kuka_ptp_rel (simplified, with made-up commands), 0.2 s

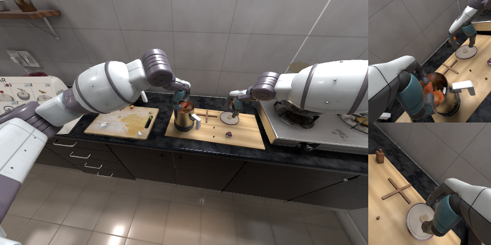R joints 130 47 -120 104 63 -41 53, 784 -164 75, 0 0 -100, 94 35 0, 46, tips 21 25 153, 34 91 154, 9 91 155. L joints 90 47 -60 123 52 -83 49, 679 106 163, 0 0 -100, -95 30 0, 13, tips 24 -34 133, 26 -80 135, 9 -55 83. Torso joints 443. Base. Head 10 47. Camera 212 14 548, 67 12 -73, 17 -99 0

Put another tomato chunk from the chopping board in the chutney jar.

R: PTP_REL {A1 0.01, A2 -0.03, A3 0.01, A4 0.04, A5 -0.04, A6 -0.06, A7 0.07}
R: GRIP(46.5)
L: PTP_REL {A1 0.09, A2 0.64, A3 0.46, A4 0.01, A5 0.26, A6 -0.30, A7 0.31}
L: GRIP(14.1)
L: SET_thumb({thumb_x 0.8, thumb_y 1.2, thumb_z 0.2})
L: SET_index({index_x 0.0, index_y -1.0, index_z 0.0})
